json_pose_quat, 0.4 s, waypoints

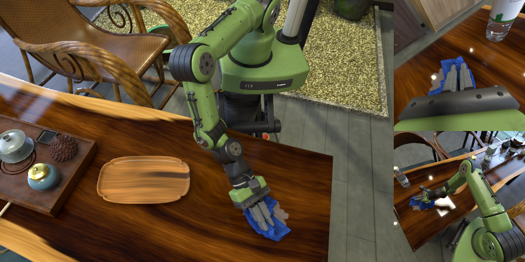R 543 -25 26, 71 42 -56, 50 -86 0, 10. Camera 805 -226 809, -60 4 -80, 6 100 0
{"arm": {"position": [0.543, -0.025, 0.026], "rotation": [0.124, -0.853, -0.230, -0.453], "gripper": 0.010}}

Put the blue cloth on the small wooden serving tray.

{"arm": {"position": [0.526, -0.047, 0.023], "rotation": [0.117, -0.855, -0.225, -0.452], "gripper": 0.006}}
